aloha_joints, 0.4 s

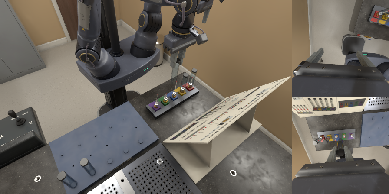R joints -50 33 -28 74 -4 85 32, 460 -36 258, 0 0 -100, -12 -99 1, 25. L joints -13 -10 -11 109 -22 82 5, 311 301 239, 0 0 -100, 0 -100 0, 110. Torso joints 495. Base. Camera 762 -464 664, -48 43 -77, 67 74 0
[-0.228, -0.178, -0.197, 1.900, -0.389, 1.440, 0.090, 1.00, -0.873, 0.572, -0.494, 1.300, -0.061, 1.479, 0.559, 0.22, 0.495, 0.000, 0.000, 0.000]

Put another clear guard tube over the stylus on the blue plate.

[-0.228, -0.178, -0.197, 1.900, -0.389, 1.440, 0.090, 1.00, -0.899, 0.617, -0.474, 1.283, -0.042, 1.464, 0.608, 0.00, 0.495, 0.000, 0.000, 0.000]
